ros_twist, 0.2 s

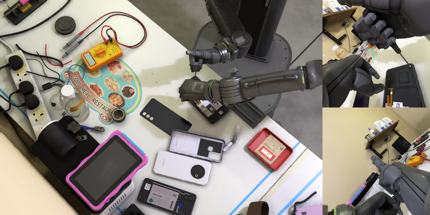R 432 -95 137, 99 -3 10, -5 -99 15, 0, tips 59 78 67, 19 36 49, 5 34 43, -10 33 39, -23 30 41. L 455 -98 38, 0 -21 -98, 0 98 -21, 6, tips 12 -26 105, 13 -52 105, 5 -37 62, -8 -34 56, -18 -33 50. Base. Camera 1045 67 1380, -36 -16 -92, -34 94 -3

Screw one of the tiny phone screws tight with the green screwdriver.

right_twist: {linear: {x: -0.024, y: 0.095, z: 0.007}, angular: {x: -0.01, y: 0.00, z: 1.83}}
right_gripper: {position: 0.000}
right_thumb: {thumb_x: 0.000, thumb_y: 0.000, thumb_z: 0.000}
right_index: {index_x: 0.000, index_y: 0.000, index_z: 0.000}
right_middle: {middle_x: 0.000, middle_y: 0.000, middle_z: 0.000}
right_ring: {ring_x: 0.000, ring_y: 0.000, ring_z: 0.000}
right_little: {little_x: 0.000, little_y: 0.000, little_z: 0.000}
left_twist: {linear: {x: 0.000, y: 0.003, z: 0.001}, angular: {x: 0.00, y: 0.00, z: 0.00}}
left_gripper: {position: 0.006}
left_thumb: {thumb_x: 0.000, thumb_y: 0.000, thumb_z: 0.000}
left_index: {index_x: 0.000, index_y: 0.000, index_z: 0.000}
left_middle: {middle_x: 0.000, middle_y: 0.000, middle_z: 0.000}
left_ring: {ring_x: 0.000, ring_y: 0.000, ring_z: 0.000}
left_little: {little_x: 0.000, little_y: 0.000, little_z: 0.000}
cmd_vel: {linear: {x: 0.000, y: 0.000}, angular: {z: 0.00}}
